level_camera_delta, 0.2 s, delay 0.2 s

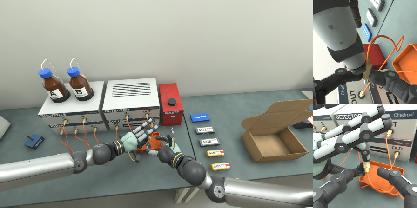R -12 609 316, -59 41 70, 80 17 57, 36, tips 0 -28 145, 23 103 129, 0 26 146, -23 102 130. L -33 631 356, 77 35 53, -28 94 -20, 7, tips 0 14 128, 23 -90 139, 0 -10 130, -23 -88 141. Base. Camera 798, 0 75 66, 100 0 0

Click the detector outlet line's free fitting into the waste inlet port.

R498504504500500500497t500503500i500500500m500498500r500500500 L500500500500500500493t500495497i500500500m500506497r500499499 B500500500
